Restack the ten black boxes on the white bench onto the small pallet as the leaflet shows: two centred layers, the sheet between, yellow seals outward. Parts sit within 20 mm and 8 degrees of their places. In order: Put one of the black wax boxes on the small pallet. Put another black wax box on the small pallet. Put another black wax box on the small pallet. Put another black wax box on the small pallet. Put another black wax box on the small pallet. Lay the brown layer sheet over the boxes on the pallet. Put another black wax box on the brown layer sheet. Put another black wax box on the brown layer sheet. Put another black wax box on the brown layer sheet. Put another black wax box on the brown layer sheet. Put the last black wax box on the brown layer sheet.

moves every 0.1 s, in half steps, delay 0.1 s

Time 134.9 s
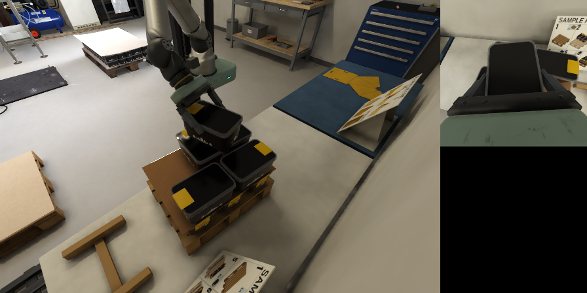C546 R490593363557569456439500421109e448518473

R397498457498526500500
R401500457500526500500
R405516459500524500500
R415536464498522500500
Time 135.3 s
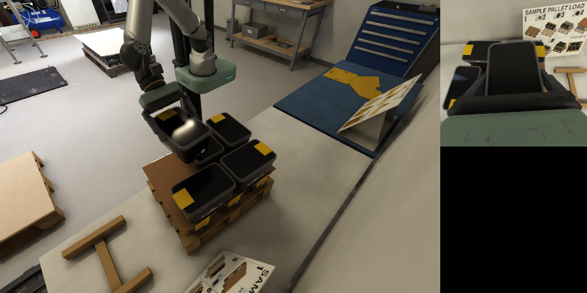C546 R471595354549569447426500432109e444522470

R438560474498516500500
R463576487500510500500
R484564495
R494540499500502500500
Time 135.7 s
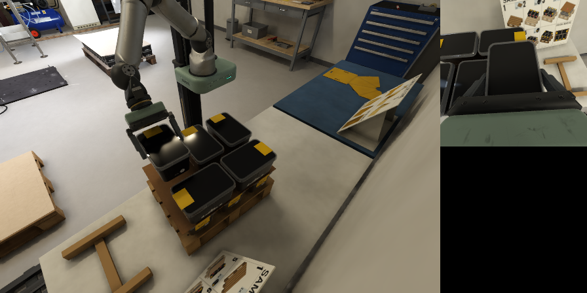C546 R461610350544569443421500439109e438530466

R500514502
R500500502
R500496502
hold
R500500500
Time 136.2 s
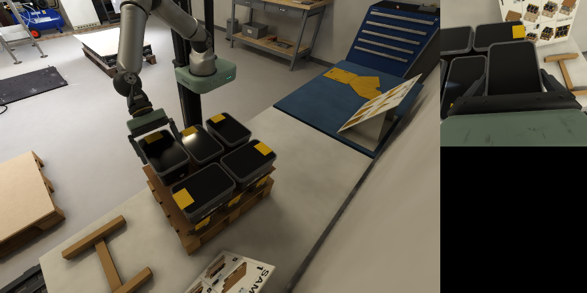C546 R461612350543569443420500440109e438531465

R500512500498500498500
R500526500
R500536502
R500536502
